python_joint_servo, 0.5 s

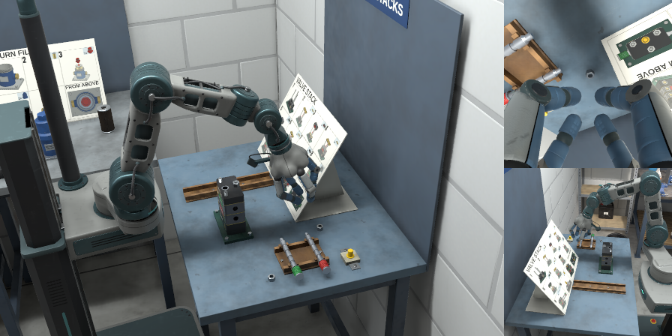R joints 80 -70 11 109 2 39 -23, 525 -245 134, 34 -9 -94, 92 23 32, 30, tips 0 -25 158, 25 0 157, 0 24 157, -25 0 157. Torso joints 589. Base. Camera 3 -1466 1080, 25 80 -54, 94 -33 -5
arm.servo_j([1.389, -1.226, 0.191, 1.906, 0.039, 0.684, -0.408])
arm.gripper.move(0.030)
arm.move_thumb(0.000, -0.025, 0.158)
arm.move_index(0.025, 0.000, 0.157)
arm.move_middle(0.000, 0.024, 0.157)
arm.move_ring(-0.025, 0.000, 0.157)
torso.move(0.589)
base.move(0.000, 0.000, 0.000)

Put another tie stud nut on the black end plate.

arm.servo_j([1.461, -1.279, 0.327, 1.853, 0.027, 0.534, -0.809])
arm.move_ring(-0.025, 0.000, 0.158)
